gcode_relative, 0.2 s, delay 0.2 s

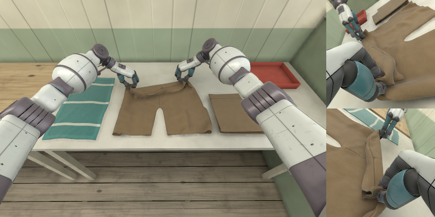R 863 -128 71, 1 8 -100, 8 99 8, 0, tips 17 53 151, 26 69 154, 6 71 155. L 811 198 68, 0 -7 -100, -7 99 -7, 0, tips 22 -51 151, 26 -72 154, 6 -67 153. Base. Head 0 52. Camera 137 0 714, 61 0 -79, 0 -100 0

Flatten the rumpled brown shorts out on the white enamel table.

T1 G91 G1 X5.3 Y-1.4 Z-5.7 A-1.7 B0.1 C0.4 S0.0
T2 G91 G1 X9.2 Y-1.5 Z-6.6 A1.2 B0.1 C-0.3 S0.0
T2 M100 (thumb) 0.4 -0.9 -0.5
